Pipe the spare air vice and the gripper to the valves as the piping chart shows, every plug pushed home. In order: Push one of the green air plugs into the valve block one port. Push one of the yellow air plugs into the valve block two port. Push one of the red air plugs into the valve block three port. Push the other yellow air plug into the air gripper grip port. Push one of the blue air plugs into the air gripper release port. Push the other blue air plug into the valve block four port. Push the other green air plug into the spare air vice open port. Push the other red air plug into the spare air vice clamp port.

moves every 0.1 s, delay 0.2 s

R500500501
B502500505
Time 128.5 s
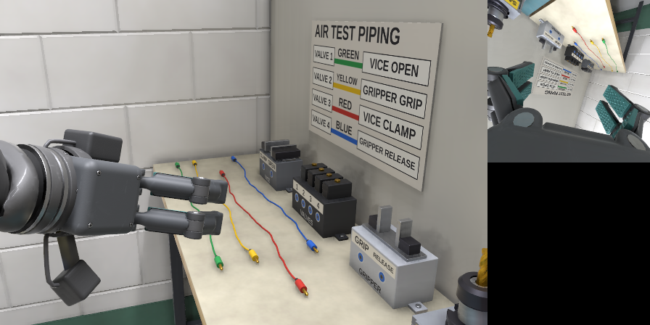C519 R478548360546539580413503549112e360574253

B505500518
B510500534
R502500503 B515501549
R502500504 B517501559
B519501564
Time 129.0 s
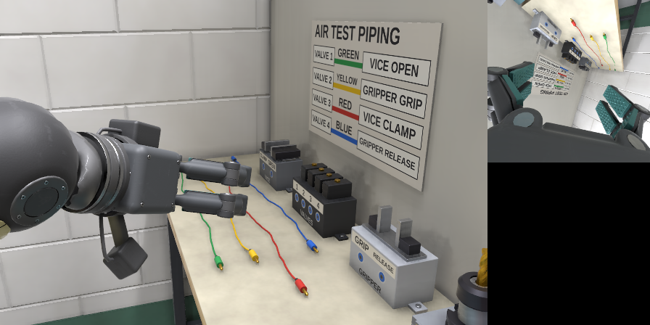C519 R486548373540538583409503542112e372574257

B519501563
B518501558
B515501548
B510500533
B505500515
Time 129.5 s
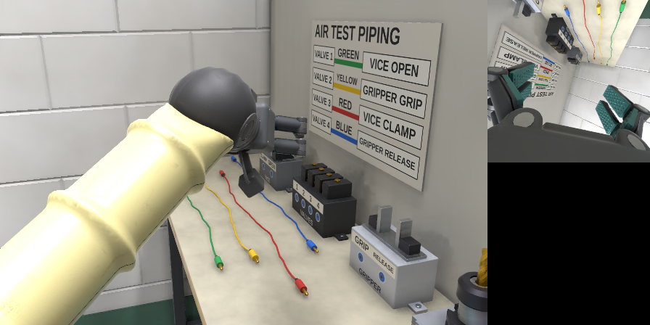C519 R503548418519539590402503520112e419574279

R497498496
hold
hold
R502502500
hold
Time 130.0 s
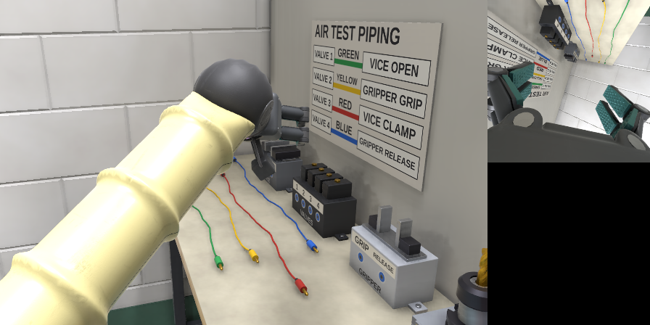C519 R504548427516539591401503516112e430574286

hold
hold
hold
hold
hold
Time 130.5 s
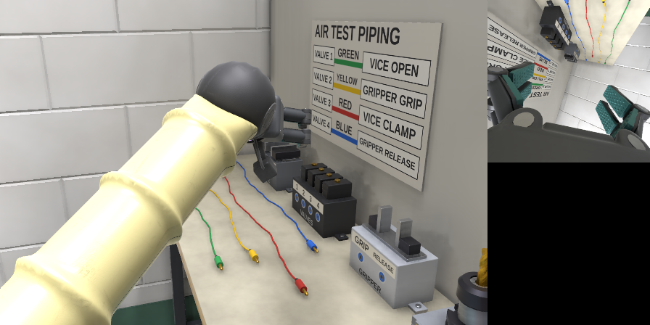C519 R505548427516539591401503516112e430574286

R501500500
R501500503
R501501506
R501502509499501500500
R502502512e509496503
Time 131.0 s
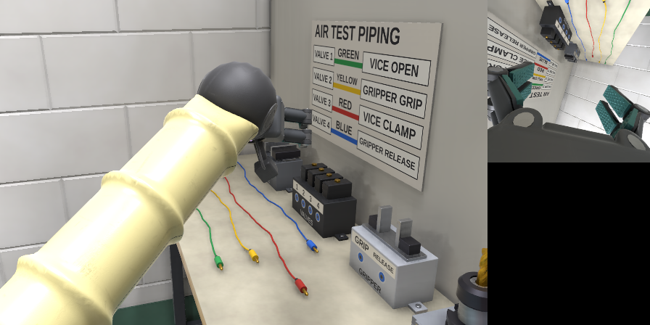C519 R505548427516539591401503516112e430574286

R503503515499501500500e512496505
R505504517499502501500e514493506
R505505519e514490505
R505506522499501500500e517489507
R505506525498502500500e520488509
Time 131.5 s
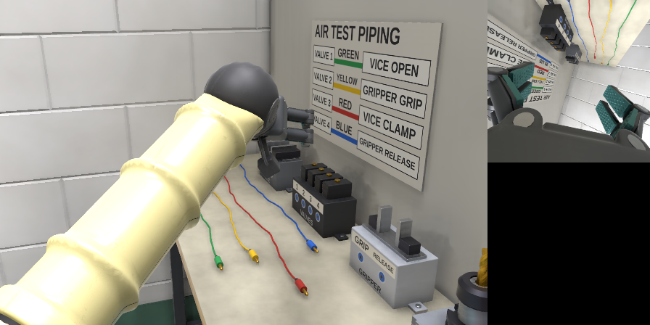C519 R507550435517540590402502518112e436571289

R505506527498502499500e521485510
R504507527499502499500e520483510
R503507529499502499500e521482511
R502508530499502499500e522480513
R501508531499502499500e522478513
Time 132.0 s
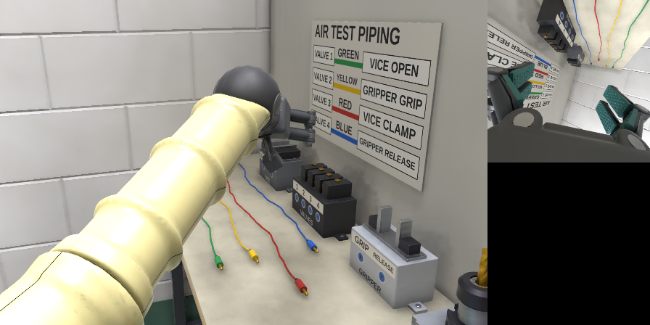C519 R510554449520543588402503521112e447563293

R499509531499501498500e522477515
R498509531
R497510531499500498500
R495511530499500497500
R494511529499499497500e518469519
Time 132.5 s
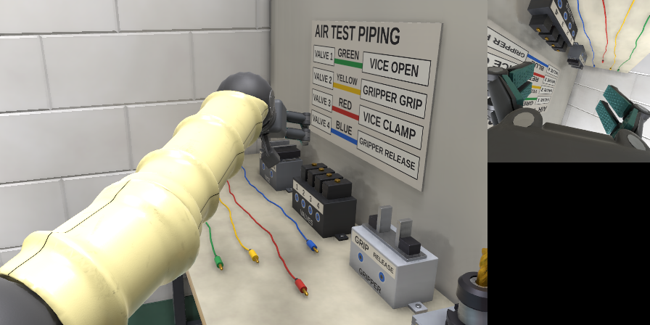C519 R511559466523544587403506523112e459550301

R492511527499498497500e517465518
R491512525499498497500e516465520
R490513523499497498500e514466520
R489514520499497498500e512464520
R488514516498496498500e510464522
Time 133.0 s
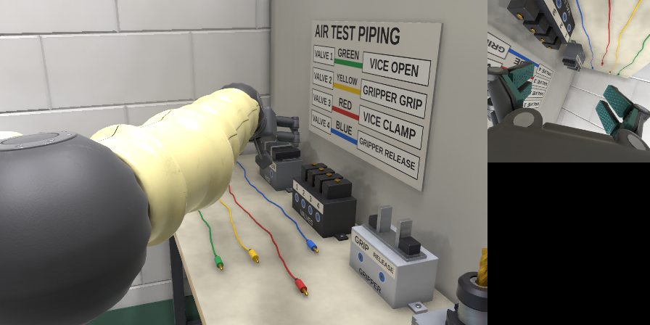C519 R507566481523544587403511520112e470532312

R487514513498495498500e507463521
R487515510498495499500e505462521
R487515507497495499500e503461521
R488515504496495499500e502462522
R488516500496495500500e500463523
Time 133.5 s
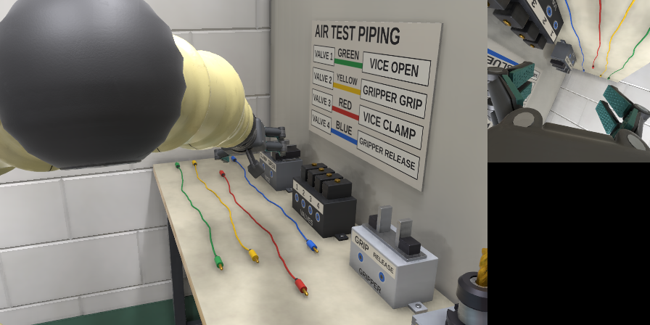C519 R501574488517546587402515511112e475512324

R489515497495495500500e497462521
R489515494495494500500e495463521
R490514492495495501500
R491514489494495501500
R492513487493496502500
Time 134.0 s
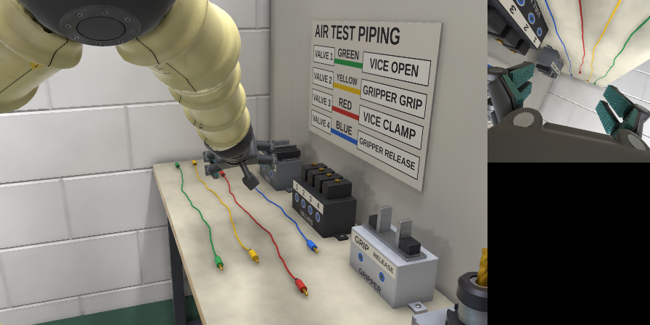C519 R495582486509553584401516500112e474493334

R493512486493496502500e492469519
R494510485493497501500e491473515
R495510483493497501500e491474516
R495509484494497502500e491476516
R496507485494498502500e491478515
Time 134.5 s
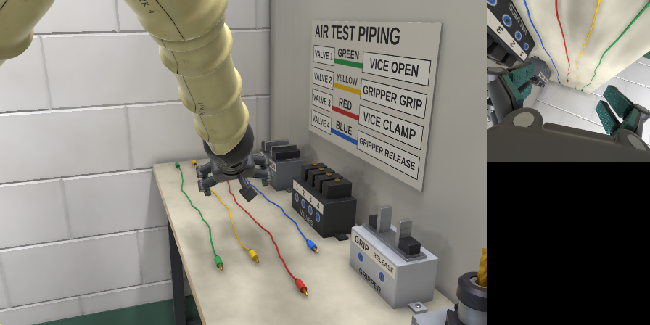C519 R491589478501563578401513491112e470477343

R497506486494499502500e491480513
R497504487495498501500
R497504488496498501500
R498503490496499501500
R499502492
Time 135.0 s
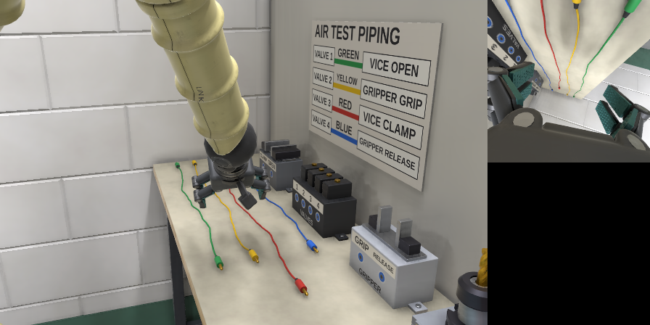C519 R490592470496570572401509487112e465466349

R499501495498500500500e497495503
R499501497498500500500e498496503
hold
hold
hold
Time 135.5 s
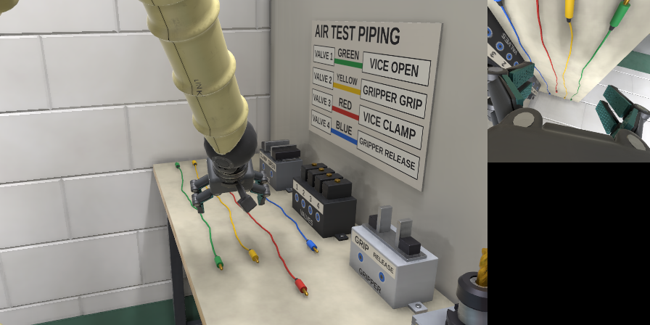C519 R489594467495573569401507486112e463462352

hold
R499500499498500500460
R498501498494499499460
R496503497489498498460
R495504496485498498460e484462559
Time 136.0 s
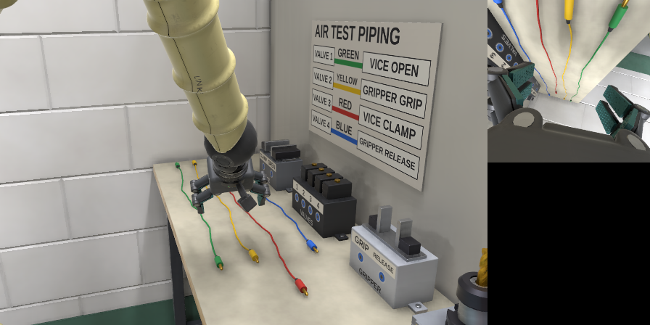C519 R489594466495574567401507485109e462461353

R494506494483498498471e480462568
R494507492481498498500e477464575
R493507491480498498500e475469579
R492509490479497498500e473476582
R491510489479497498500e472484583
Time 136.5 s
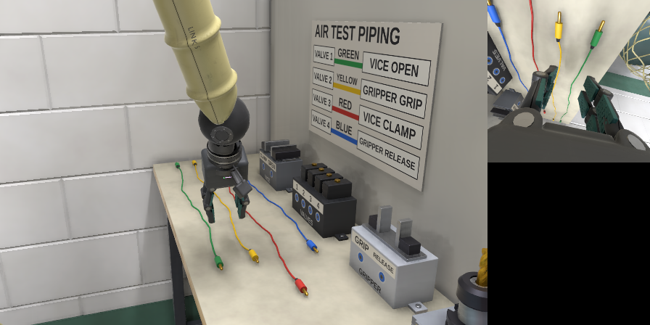C519 R486597462496591541402505480049e453442385

R491511488480497498500e470491584
R491510489481497498500e470497582
R493507493485498498500e476501564
R496504496490499499500e483503542
Re491502521
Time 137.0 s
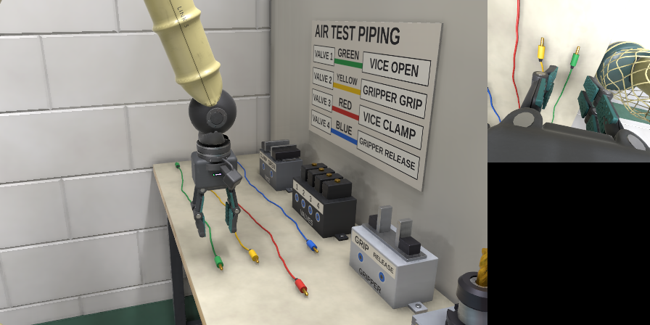C519 R482602457499600506404500473049e438435429

hold
hold
hold
hold
hold
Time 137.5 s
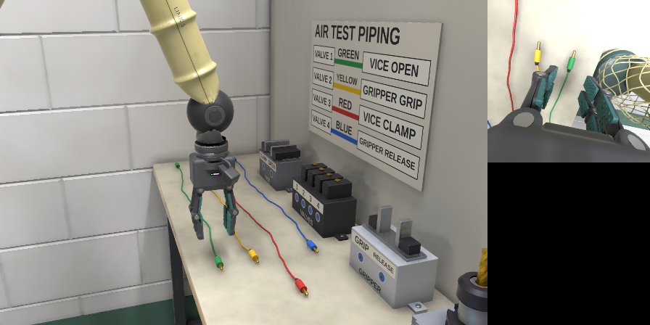C519 R481603456499600500404499473049e434436440

R500505499499500500480
R501511498
R502519497500500499500
R502524496
R501523497
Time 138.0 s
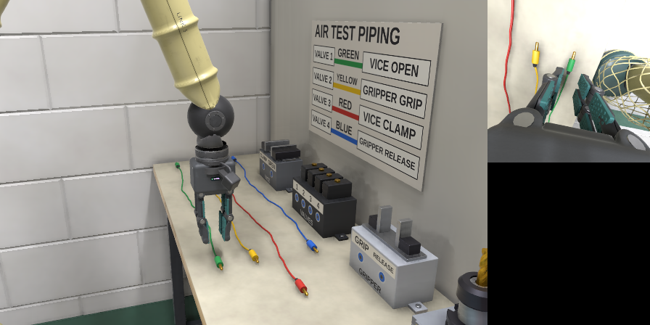C519 R482606455499600499404499473029e436437441

R501519499
R500513500
R499508500
R500505500
R500504500
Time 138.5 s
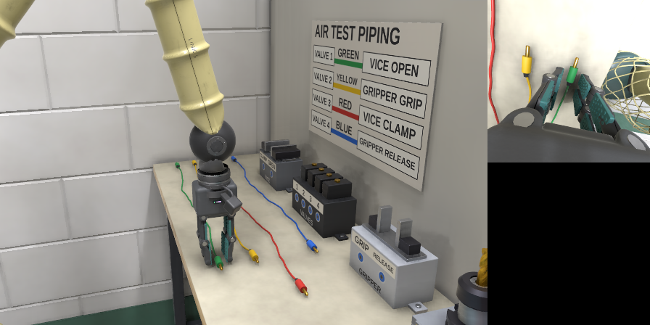C519 R482617454500600500404500473029e446444443

hold
hold
hold
R499501500499500500490
R499501500499500500490
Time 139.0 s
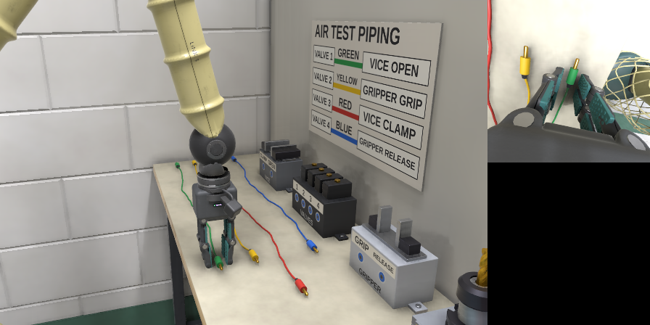C519 R482618454500600500404500473029e448446444

R499501500500500500490
R500501500500500500481
hold
R500500500
hold
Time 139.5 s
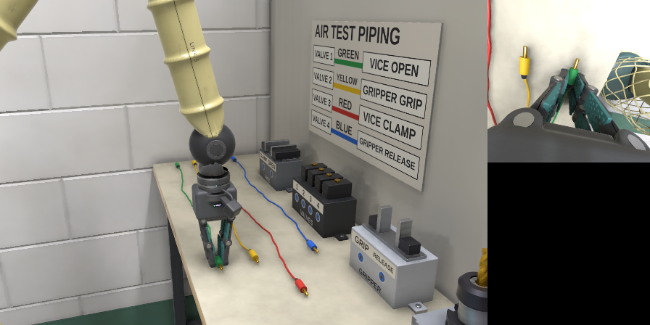C519 R482618454500600499404500473012e447446444

hold
R500494502
R501486504500499500500
R503475508500496500500e481485495
R506469513500490500500e477483493
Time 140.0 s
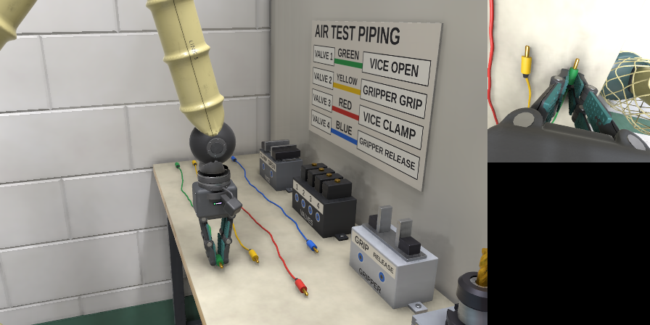C519 R482616454500600499404500473012e446445444

R509473520500480500500e483487493
R511481525500471500500e494494493
R512490527500467500500e504500494
R512496528500466500500e512505494
R513499529500466500500e516507494
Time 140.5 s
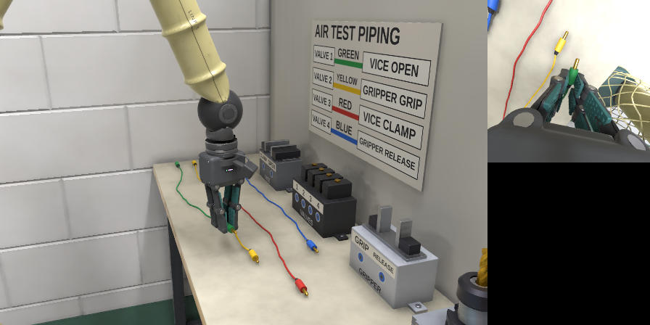C519 R487603464501600499420500440012e438438441

R513499529500466500500e517509494
R513500528500467500500
R513501528500467500500
R513502528501466500500
R514502527501467500500
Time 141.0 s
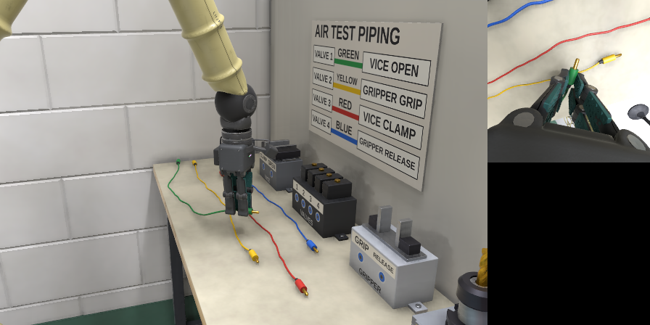C519 R494603480501600499473499404012e445442439

R515503526500472500500
R514503525500478500500
R513504524500486500500
R512503520500493500500e513513504
R508502514501497500500
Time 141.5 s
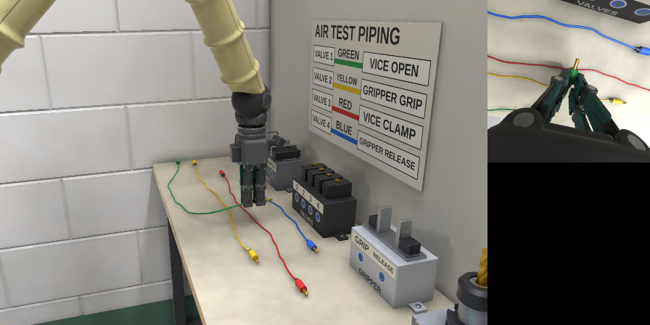C519 R502605495501600499525499403012e457450437

R505502508
hold
hold
hold
hold
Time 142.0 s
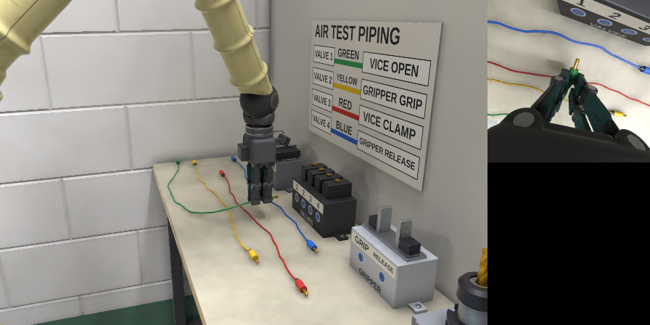C519 R506606500500600500529500404012e461455439

hold
R504502505
R509504509
R514508513
R517509514
R516506512
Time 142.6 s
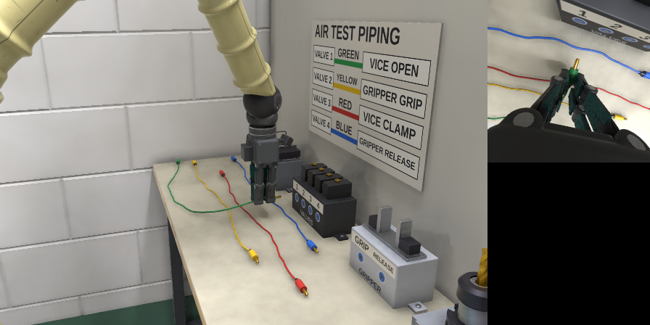C519 R508607503500600500529500404012e462456440

R514504509
R512501506
R511500504
R509500504
R509500504
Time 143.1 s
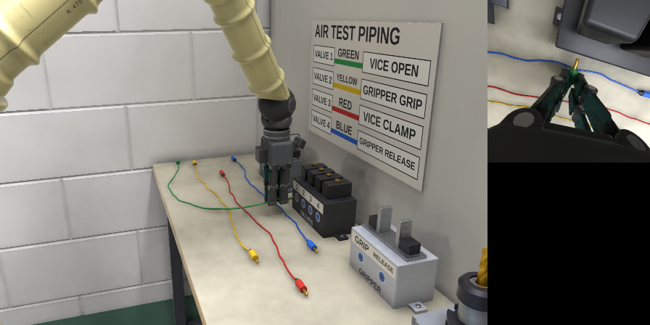C519 R517610508500600500529500404012e467463444

R509499503
R511499503
R511499504
R510499503
R508499503
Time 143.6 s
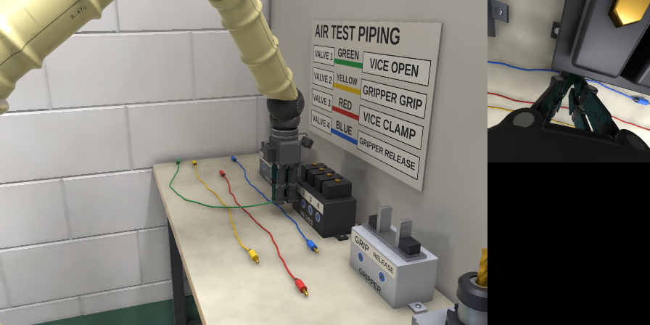C519 R521610509499600499529500404012e469466444

R506499502
R503499501
R501499501
R499499500
hold
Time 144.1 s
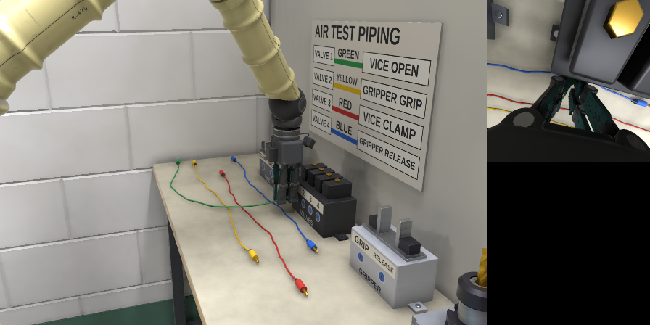C519 R522610510500600499529500404012e470466444

R499499500
hold
hold
R499499500500500500515
hold
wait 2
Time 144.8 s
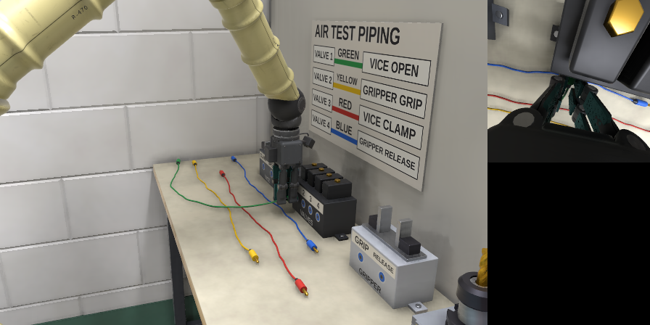C519 R522610510500600500529500404018e469466444

R499497500
R497491500
R492484498501500499500e493487491
R485479495502500497500e486479488
R479478499504500495523
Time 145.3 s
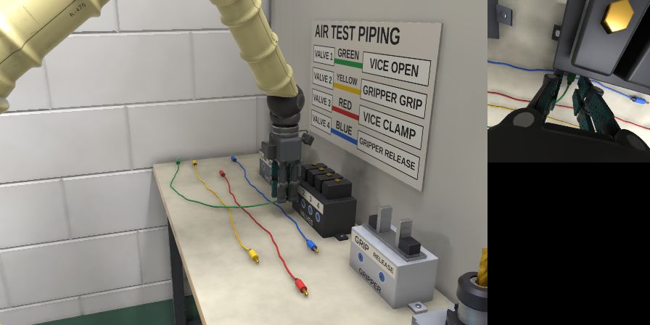C519 R521607510500600500529500404027e468464444

R475484508506499492500
R473490521508495490500
R471494535510491488500
R471495545510485486500
R470495550509478484500
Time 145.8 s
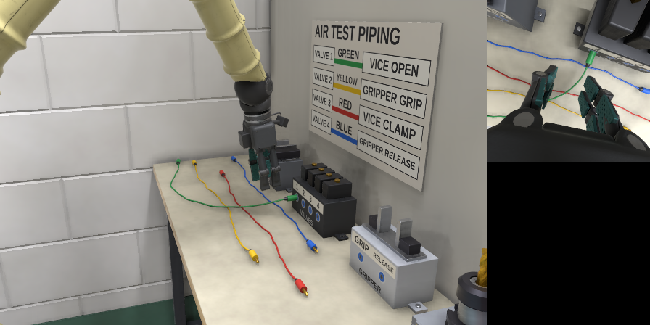C519 R508599515514598512534506406050e456452443

R470496551508473484500
R470498550506471484500
R472499550503472485500
R470500551499472487500
R470501551496472489500
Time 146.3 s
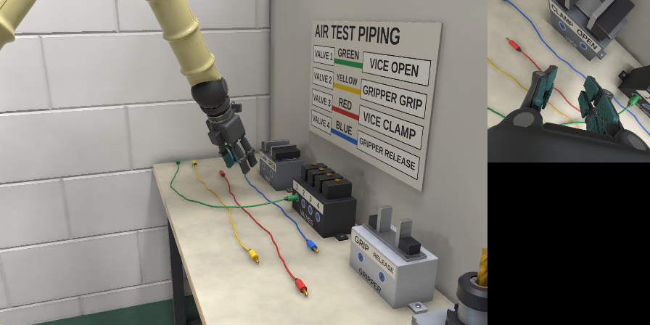C519 R492597542531588536574502433050e434448464

R471502549493472491500
R471505548489472494500
R471507549486472497500e553528494
R472507548484473499500e562540495
R473507546483475501500e554550505
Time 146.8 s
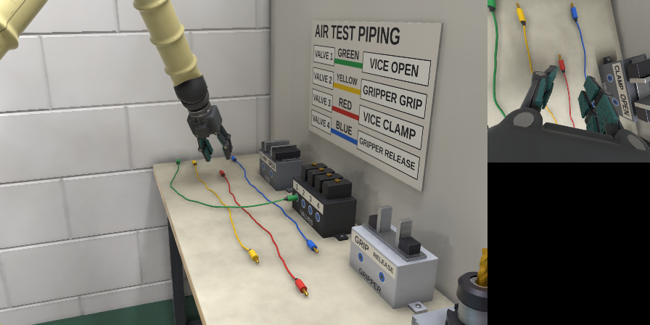C519 R475599570524589539597482482050e431454475

R474507543483479504500e538553517
R475507540483484506500e520551527
R478507534485490506500e506546532
R482507527487495506500
R487505519490498505500
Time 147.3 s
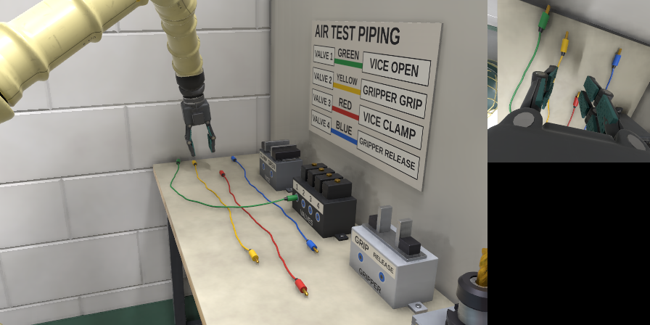C519 R461602594507599514596490526050e455480482

R491503512494499503500
R495501506497500501500
hold
R500500500500500500500
hold
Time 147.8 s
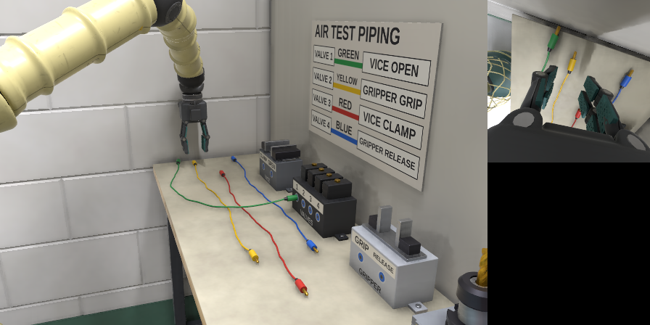C519 R456604602500600500596500530050e452494493

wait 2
R499505502500500500480
R499511504
R499518504
R499522503
R499522501
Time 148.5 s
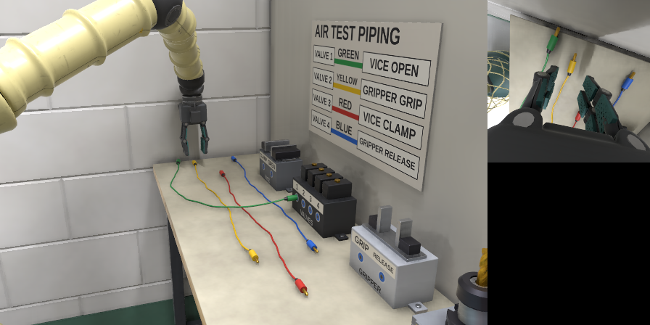C519 R456607602500600500595500530038e452496495

R500518500
R500512500
R500508500
R500506500
R500504500
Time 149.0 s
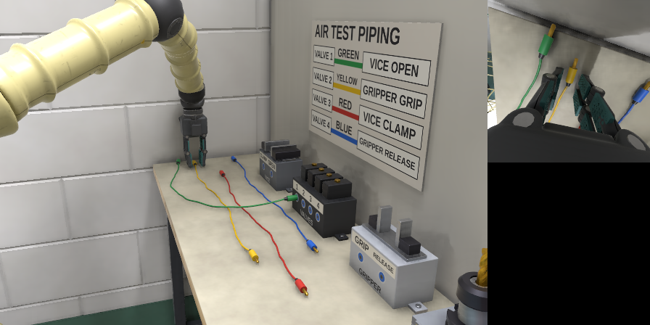C519 R455617603500600500595500530030e452502498

R500504500
R500504500500500500490
R500504500500500500490
R500504500499500500490
R499503500500500500480
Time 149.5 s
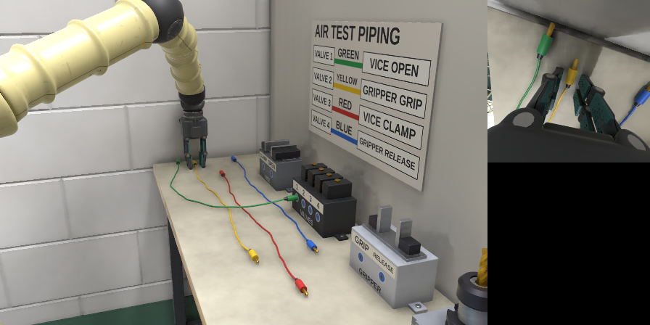C519 R455618603500600500595500530030e452502498

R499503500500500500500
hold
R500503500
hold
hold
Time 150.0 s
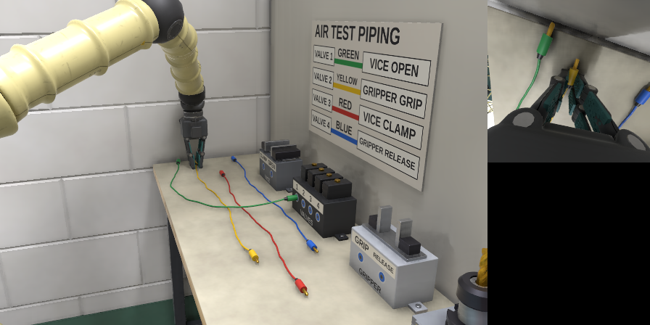C519 R455618603500600500596500530012e452502498

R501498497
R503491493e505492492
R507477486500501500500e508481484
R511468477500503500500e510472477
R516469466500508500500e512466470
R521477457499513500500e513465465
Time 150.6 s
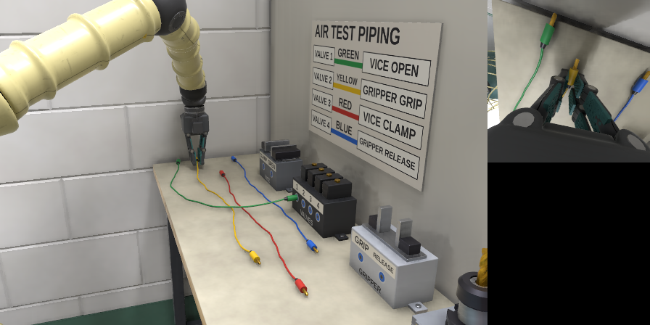C519 R458612599500600500596500528013e454498494

R524486451499519501500e513468464
R525495447500524501500e510470465
R525499446499526500500e507473467
R525499446499528500500e505474468
R525499447499528500500e504475469
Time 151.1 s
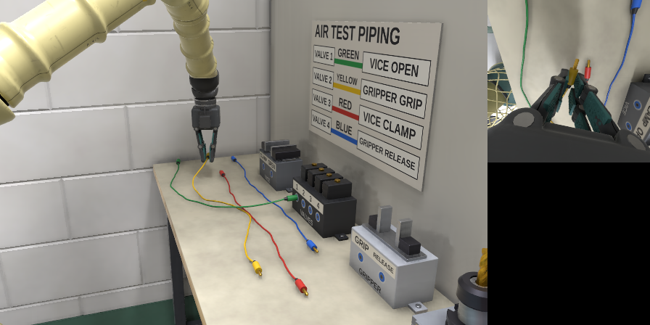C519 R470604573500600501600500495012e460480476

R526499447499527500500
R525499447499527500500
R525498447500528500500
R525498447500528500500
R525499448499527500500e499484473
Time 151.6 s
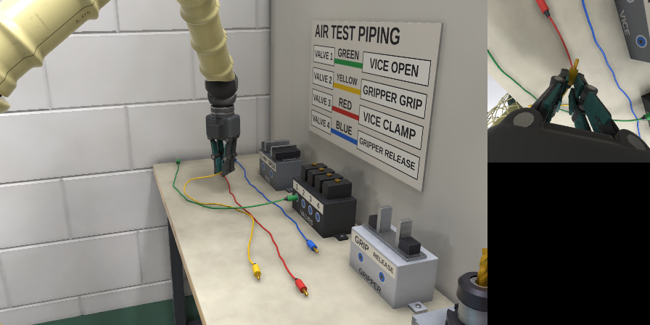C519 R484603544500600501583500445012e462466459

R525500448499527500500e499486474
R525500448499526500500e499487476
R525500451499522500500e500489477
R524501454499518500500e502493479
R523503460499513500500e505496480
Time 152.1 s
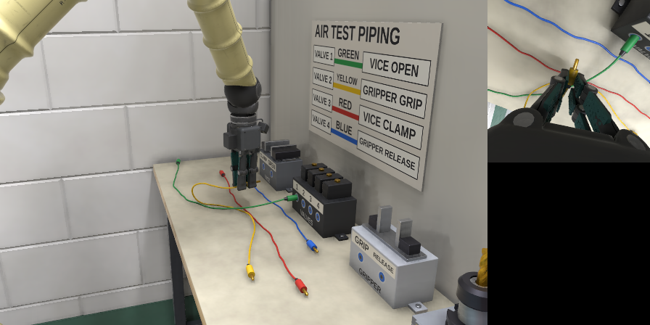C519 R498603514500600501546500411012e461457443

R520504466499507499500e507499482
R517504474500503499500e506501485
R514503480500502500500e506502488
R509502487e504502492
R505501492e502501496
